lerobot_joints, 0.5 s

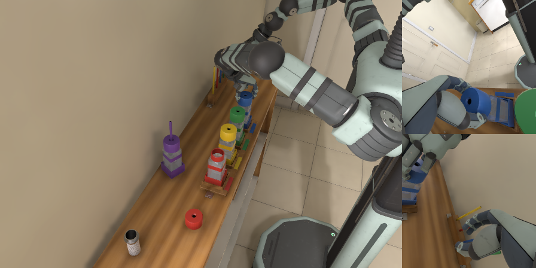R joints 134 64 40 112 38 -3 -73, 502 -278 174, 1 0 -100, 86 51 1, 24, tips 13 21 104, 20 58 105, 5 58 105, -8 34 55. L joints 114 -6 45 73 4 -55 -105, 444 -106 149, 2 0 -100, 65 76 1, 45, tips 13 -10 105, 21 -68 105, 5 -68 105, -9 -35 48. Torso joints 789. Base. Camera 245 875 875, 26 -69 -68, -93 -37 2
{"right_j1.pos": 133.9, "right_j2.pos": 63.5, "right_j3.pos": 40.3, "right_j4.pos": 112.3, "right_j5.pos": 38.3, "right_j6.pos": -2.8, "right_j7.pos": -72.9, "right_grip.pos": 30, "right_thumb_x.pos": 12.6, "right_thumb_y.pos": 21.0, "right_thumb_z.pos": 104.1, "right_index_x.pos": 19.9, "right_index_y.pos": 57.6, "right_index_z.pos": 105.4, "right_middle_x.pos": 5.3, "right_middle_y.pos": 57.9, "right_middle_z.pos": 105.3, "right_ring_x.pos": -8.2, "right_ring_y.pos": 33.7, "right_ring_z.pos": 55.5, "left_j1.pos": 113.5, "left_j2.pos": -6.0, "left_j3.pos": 45.2, "left_j4.pos": 72.7, "left_j5.pos": 4.3, "left_j6.pos": -55.0, "left_j7.pos": -105.0, "left_grip.pos": 56, "left_thumb_x.pos": 13.2, "left_thumb_y.pos": -10.1, "left_thumb_z.pos": 104.6, "left_index_x.pos": 20.9, "left_index_y.pos": -68.0, "left_index_z.pos": 105.4, "left_middle_x.pos": 5.1, "left_middle_y.pos": -68.3, "left_middle_z.pos": 105.2, "left_ring_x.pos": -8.8, "left_ring_y.pos": -35.5, "left_ring_z.pos": 47.7, "t1.pos": 789.0, "forward.pos": 0.0, "left.pos": 0.0, "turn_left.pos": 0.0}

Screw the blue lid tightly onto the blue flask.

{"right_j1.pos": 133.9, "right_j2.pos": 63.4, "right_j3.pos": 40.4, "right_j4.pos": 112.5, "right_j5.pos": 38.4, "right_j6.pos": -2.7, "right_j7.pos": -72.7, "right_grip.pos": 30, "right_thumb_x.pos": 12.6, "right_thumb_y.pos": 21.5, "right_thumb_z.pos": 104.2, "right_index_x.pos": 20.0, "right_index_y.pos": 57.8, "right_index_z.pos": 105.4, "right_middle_x.pos": 5.3, "right_middle_y.pos": 58.0, "right_middle_z.pos": 104.7, "right_ring_x.pos": -8.2, "right_ring_y.pos": 33.7, "right_ring_z.pos": 55.5, "left_j1.pos": 108.1, "left_j2.pos": -21.1, "left_j3.pos": 33.6, "left_j4.pos": 48.4, "left_j5.pos": -7.6, "left_j6.pos": -86.4, "left_j7.pos": -125.4, "left_grip.pos": 38, "left_thumb_x.pos": 15.0, "left_thumb_y.pos": -39.4, "left_thumb_z.pos": 97.5, "left_index_x.pos": 19.1, "left_index_y.pos": -52.3, "left_index_z.pos": 103.2, "left_middle_x.pos": 4.9, "left_middle_y.pos": -52.5, "left_middle_z.pos": 101.2, "left_ring_x.pos": -8.8, "left_ring_y.pos": -34.7, "left_ring_z.pos": 48.3, "t1.pos": 789.0, "forward.pos": 0.0, "left.pos": 0.0, "turn_left.pos": 0.0}
